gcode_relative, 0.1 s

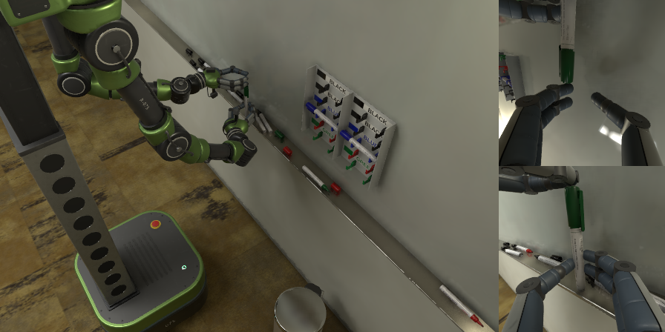R 576 -12 50, 82 57 0, 57 -82 3, 9, tips 0 -18 144, 12 9 147, -12 8 147. L 586 19 165, 82 -57 0, 57 82 0, 26, tips 0 22 145, 12 -21 146, -12 -21 146. Base. Camera -121 -1077 1153, 36 55 -75, 82 -57 -2

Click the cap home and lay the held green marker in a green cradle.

T1 G91 G1 X0.0 Y0.0 Z0.0 A0.0 B0.0 C0.0 S0.3
T2 G91 G1 X-0.3 Y-0.1 Z-3.6 A0.0 B0.0 C0.0 S25.9
